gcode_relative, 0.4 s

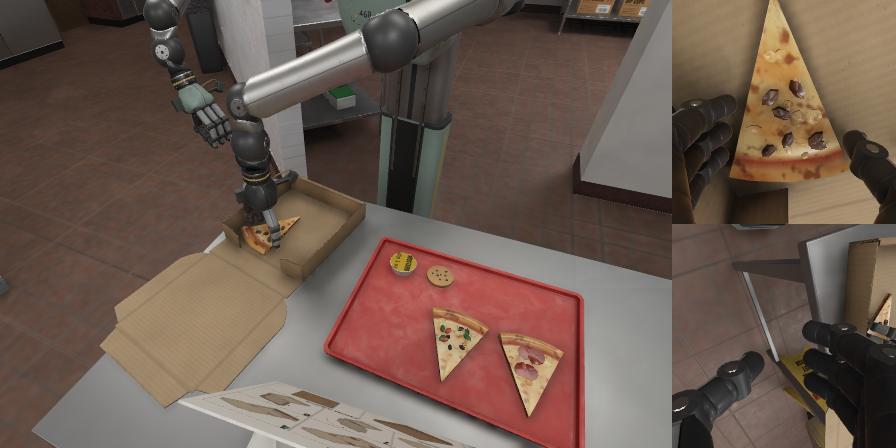R 478 -314 1016, 1 43 -90, 1 90 43, 29, tips 0 -25 145, 23 23 146, 0 22 146, -23 22 147. L 582 -47 908, 0 -1 -100, 43 90 -1, 85, tips 0 55 145, 23 -43 147, 0 -48 147, -23 -51 146. Base. Camera 1025 495 1526, -59 -45 -67, -58 81 -3

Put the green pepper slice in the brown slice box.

T1 G91 G1 X0.0 Y0.0 Z0.0 A0.0 B0.0 C0.0 S29.9
T2 G91 G1 X1.3 Y61.4 Z62.0 A0.1 B0.0 C5.5 S101.2
T2 M100 (thumb) 0.0 6.3 0.0
T2 M100 (index) 0.0 -11.1 0.1
T2 M100 (middle) 0.0 -8.3 0.1
T2 M100 (ring) 0.0 -7.3 0.0
